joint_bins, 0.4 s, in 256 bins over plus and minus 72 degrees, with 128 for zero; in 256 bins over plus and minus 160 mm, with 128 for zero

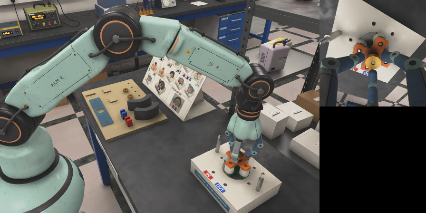R joints 46 45 70 5 61 62, 428 -445 135, 0 0 -100, -33 -94 0, 35, tips 0 -25 147, 22 13 146, -22 13 146. Torso joints 302. Base. Camera -112 -650 691, 58 58 -58, 70 -72 -3

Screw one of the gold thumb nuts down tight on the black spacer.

128 128 127 128 129 43 62 128 128 128 128 128 128 128 128 128 128 128 128 128
